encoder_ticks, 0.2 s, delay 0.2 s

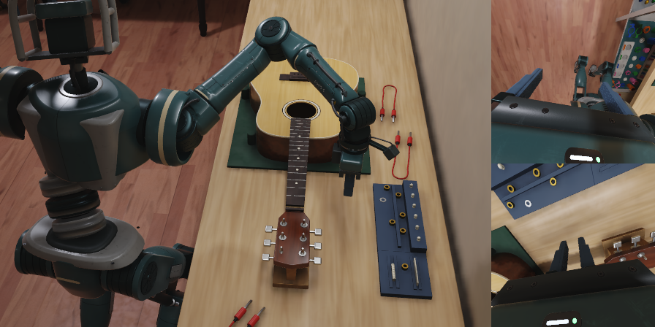R joints 123 31 76 102 -117 -80 -47, 67 -630 131, -1 0 -100, -100 -5 1, 21. L joints -3 133 40 103 -38 105 -142, 308 281 344, 0 0 -100, 0 -100 0, 110. Torso joints 263. Base. Camera -1027 -720 1119, 73 23 -65, 28 -96 -2
3451,2399,2917,3211,715,1139,1513,21,2015,3558,2508,3224,1616,3248,437,110,263,0,0,2048

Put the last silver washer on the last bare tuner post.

3398,2433,3037,3036,742,1153,1636,21,2014,3559,2508,3222,1617,3250,436,110,262,0,0,2048
